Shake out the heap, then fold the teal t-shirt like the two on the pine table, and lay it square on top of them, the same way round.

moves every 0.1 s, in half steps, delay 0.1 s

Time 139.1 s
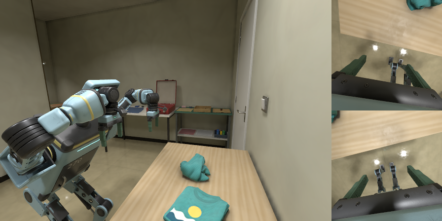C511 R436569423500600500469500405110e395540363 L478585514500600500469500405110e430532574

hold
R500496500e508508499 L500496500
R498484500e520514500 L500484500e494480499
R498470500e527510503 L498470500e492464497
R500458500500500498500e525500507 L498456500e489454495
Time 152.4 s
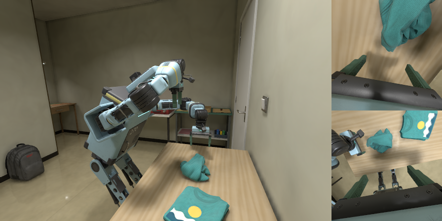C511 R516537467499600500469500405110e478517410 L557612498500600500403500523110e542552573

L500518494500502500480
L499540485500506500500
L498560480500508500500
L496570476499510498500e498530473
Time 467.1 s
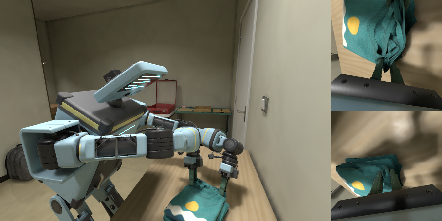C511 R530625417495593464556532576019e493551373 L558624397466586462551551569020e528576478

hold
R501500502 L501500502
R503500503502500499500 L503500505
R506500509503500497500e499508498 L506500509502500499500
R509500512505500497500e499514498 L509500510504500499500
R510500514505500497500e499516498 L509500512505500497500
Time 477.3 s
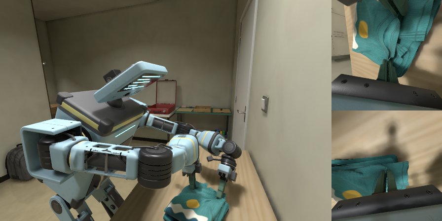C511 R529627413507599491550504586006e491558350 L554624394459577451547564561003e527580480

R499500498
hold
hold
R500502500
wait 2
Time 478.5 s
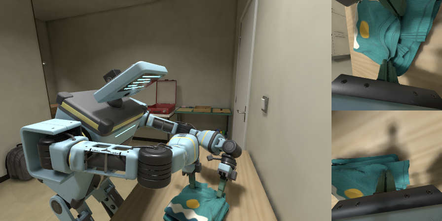C511 R529625413506599490550505586002e491557349 L554623394459577451547564561003e527580480

R501480504493500504500 L503482503503500497500
R501482502491500505500 L503482503
R502484501493500504500 L503486503502500499500
R502488501495502503500 L501488504502500499500
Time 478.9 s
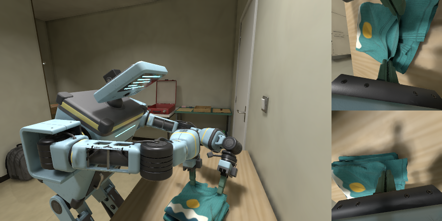C511 R529621413503599484550512586002e492555354 L555619394460578452547562562003e528578480

R501492502 L501494502
hold
hold
hold
hold
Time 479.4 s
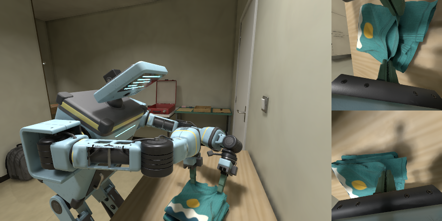C511 R530620413502599483550514585002e492554355 L555618395460579453548562563003e528577481

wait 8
R501500502498500501500 L502498501
R503498503496498501500 L503498503
R503496505496498501500 L503496505
R504496507494500502500 L506498509
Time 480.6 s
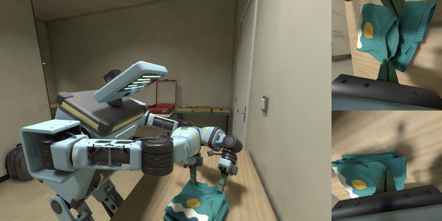C511 R530620414501598481549516586002e492554356 L555618395460579453548562563003e528577481

R506498509495500503500 L508498508
R506498509495500503500 L506500509
R505500509495500503500 L506500509
R506502509494500502500 L506502509
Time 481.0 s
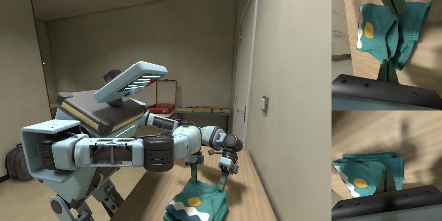C511 R531619416499597478549520585002e493553361 L557618397460578453547562563003e528577481

R506504509494500502500 L508504508
R506508509495500503500 L508508508
R505510509495500503500 L506512507
R503512505494500502500 L503514505
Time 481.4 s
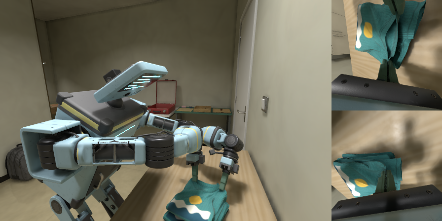C511 R532620417497596474549524584002e493554366 L558619399460578453547562563003e528577482

R502514501496500501500 L503514503
R500514500 L502514501
R500512500499500502500 L502514501
R500510500 L501510502
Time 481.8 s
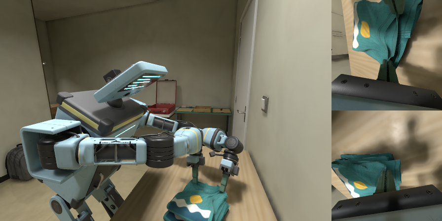C511 R533623418496596472549527583002e493556369 L559622399460578453548562562003e528578482

R501506502498500501500 L501506502
hold
hold
hold
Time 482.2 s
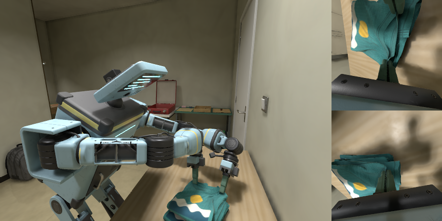C511 R533624418496596471548528583002e493557371 L559623400460578453547562563003e528579481

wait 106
R499498498 L499498498
R499496498 L499496498
R499492498 L499490496
R497486497 L497486497502500499500
R495482495502500499500 L497484495
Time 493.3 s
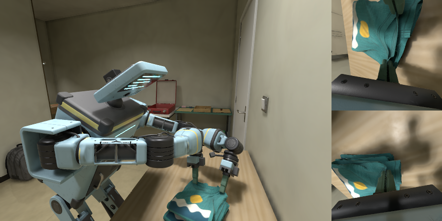C511 R533623418496596471548528583002e493556370 L559622399460578453547562563003e528578481

R495480495 L496482493
R496480493 L495480491e502486501
R495480491 L494480491
R494480491502500501500 L495480491
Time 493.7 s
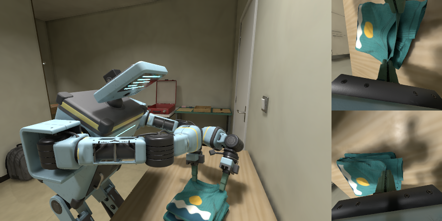C511 R532619417496596472548527583002e493554367 L558618398460579453548561563003e528576481

R492482494 L493480489
R494482491502500499500 L493480489
R491482490 L493482489
R491482488 L493482489
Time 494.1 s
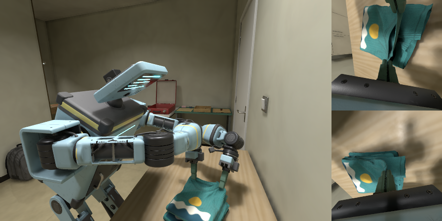C511 R530615415496596473548525584002e493551364 L557614396460579453548561563003e529574480

R491484488500500500500 L493484489
R493486489 L493486489
R494488491 L494490491
R497492495 L494492493
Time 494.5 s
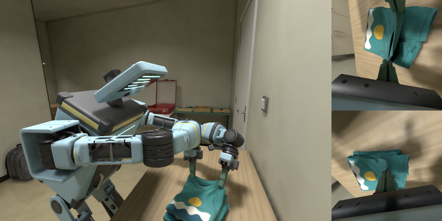C511 R528612412497596474548525584002e492549360 L555610393460579453548561563003e529573479

R497496497500500500500
L499498498
hold
hold
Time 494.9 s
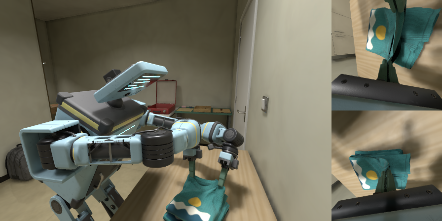C511 R528610411497596474548525584002e492548358 L554609392460579453548561563003e529572479

hold
R501502502 L500502500
R501504502 L501504502
R503508503 L501508504
R503512505 L503510505498500501500
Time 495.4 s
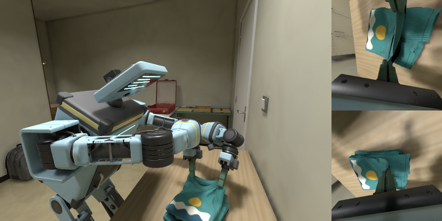C511 R528611412497596474549525584002e492548359 L555610393460579453548561563003e529573479

R503514505498500501500 L504514507
R503516505496500501500 L506516509496500501500
R504518507 L506518509
R504518507498500501500 L506518507497500503500
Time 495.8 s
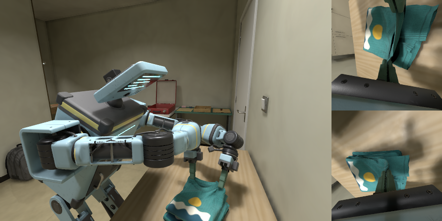C511 R529614413496596472548526584002e493550361 L555613394460578452547563562003e529575480

R506518507498500501500 L503518505
R503520505499500502500 L503518505
R503520505497500503500 L506518507498498501500
R503518505 L504520507
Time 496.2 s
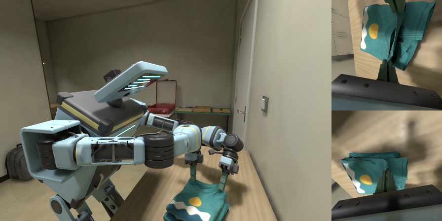C511 R530619414495596471548528583002e493553364 L556617395459577451547564561003e528577480

R503518505498500501500 L503520505499500502500
R503518503498500501500 L503518503497500503500
R503516503 L502516501
R503514503498500501500 L503514503
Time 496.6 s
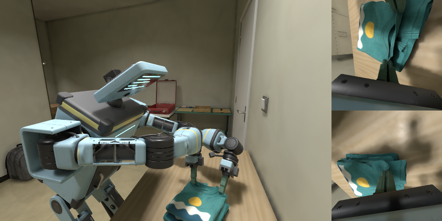C511 R530622415494595469548529583002e493555367 L557621396458575449545566560003e527579481

R502510501 L501510502
R502506499498500501500 L501506502
R500502500
hold
